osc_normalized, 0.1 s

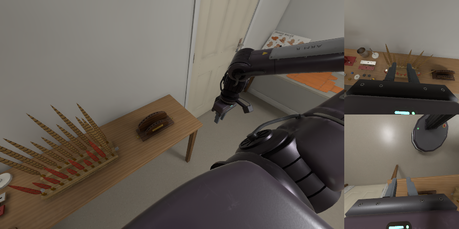R 290 -466 336, 0 1 -100, 0 100 1, 26. L 549 266 600, 71 1 -71, 0 -100 -1, 28. Base. Head -37 48. Camera 114 -56 808, 53 -39 -75, -60 -80 0

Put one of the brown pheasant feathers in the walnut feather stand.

[0.000, 0.000, 0.000, 0.000, 0.000, 0.000, 0.53, 0.000, 0.000, 0.000, 0.000, 0.000, 0.000, 0.48, -0.002, -0.008, -0.003, 0.000, 0.000]
